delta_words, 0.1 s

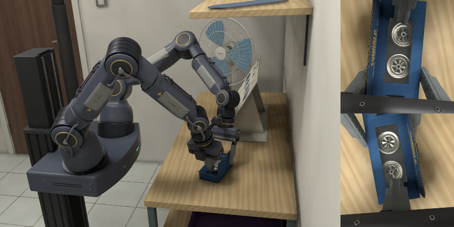R 96 680 1175, 20 94 28, 82 0 -58, 0. L 139 694 1253, -17 94 -30, -87 -1 49, 72. Base. Camera 730, -3 37 93, 100 7 0

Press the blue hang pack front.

R left 4 up 17 tipnear 1 ccw 1 tipleft 1 open 40 L right 1 down 1 tipaway 0 open 28 B500500500
